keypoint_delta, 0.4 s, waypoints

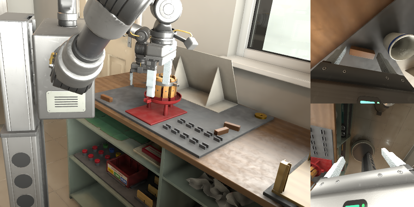R 31 270 797, 0 100 0, -37 0 -93, 110. L -45 566 1678, 0 100 0, 100 0 -10, 92. Base. Camera 598, 3 38 93, 100 -8 0

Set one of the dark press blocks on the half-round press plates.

R499500500503500499501500500 L499501501441499504565501493 B500500500
